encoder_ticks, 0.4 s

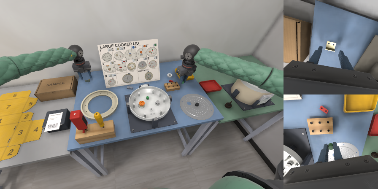R joints 57 61 -65 106 73 -89 29, 731 -393 105, 1 -1 -100, 23 -97 1, 17. L joints 81 34 -99 68 -92 73 -141, 957 273 46, 0 0 -100, 8 -100 0, 54. Torso joints 783. Base. Head -10 48. Camera 143 -15 690, 66 -11 -75, -17 -99 0
2694,2740,1305,3258,2876,1032,2379,17,2969,2438,918,2824,1002,2882,448,54,783,0,0,2048,1938,2590

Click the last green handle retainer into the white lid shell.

2705,2708,1292,3384,2875,985,2529,0,2970,2438,918,2824,1001,2882,449,54,782,0,0,2048,1937,2589
